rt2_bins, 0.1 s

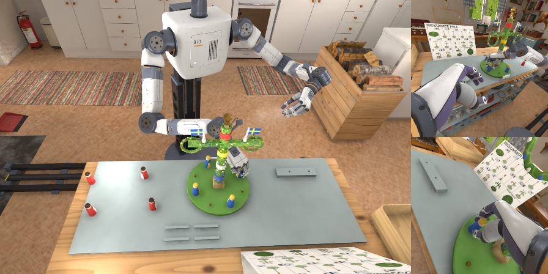R 611 -66 70, 12 13 -98, 97 18 14, 18, tips 15 31 125, 23 64 125, 6 63 126, -10 42 58, -21 41 53. L 493 229 215, -30 -65 -70, -84 53 -13, 36, tips 15 -21 125, 24 -73 125, 6 -72 125, -10 -40 66, -22 -39 59. Base. Camera 1055 -495 891, -60 34 -72, 45 89 4

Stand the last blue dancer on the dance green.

0 128 128 128 128 128 128 247 128 125 129 128 129 128 128 129 128 128 128 128 128 128 128 128 128 128 128 128 128 160 128 128 128 128 128 128 128 128 128 128 128 128 128 128 128 128 128 128
